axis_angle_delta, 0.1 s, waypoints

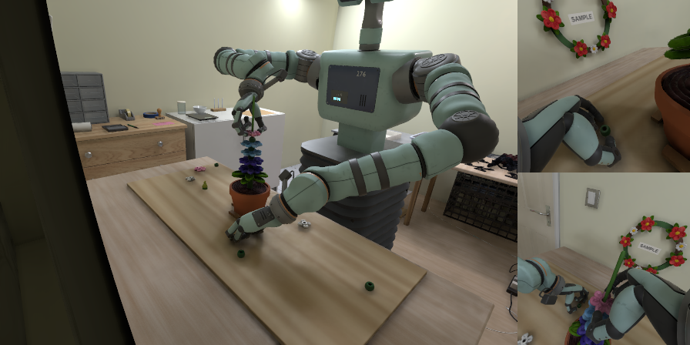R 506 37 1035, -6 49 -87, 99 13 0, 21, tips 13 17 90, 14 62 91, 5 38 52. L 584 120 829, -7 -50 -87, -99 14 0, 17, tips 14 -19 91, 14 -60 92, 5 -37 63. Camera 901 557 1207, -58 -72 -37, -79 61 5

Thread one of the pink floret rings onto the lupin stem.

right position: 0.0 -0.1 -0.2; rotation: -0.27 -0.66 -0.71 0.2; gripper: 0.6; thumb: 0.0 0.5 -0.1; index: 0.1 -0.5 -0.2; middle: 0.0 0.0 0.1
left position: 0.0 0.0 0.0; rotation: -0.12 -0.26 -0.96 0.7; gripper: 1.8; thumb: 0.0 0.0 0.0; index: 0.0 0.1 0.0; middle: 0.0 0.0 -0.2
